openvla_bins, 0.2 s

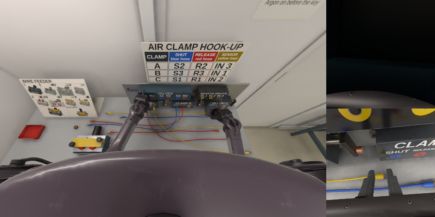R 336 15 812, 0 -11 99, 100 0 0, 22. L -121 5 822, 0 23 97, 100 0 0, 22. Base. Head 0 60. Camera 778, 0 -50 -87

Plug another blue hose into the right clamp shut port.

127 128 136 128 128 128 52 128 128 128 128 128 128 52 128 128 128 128 128
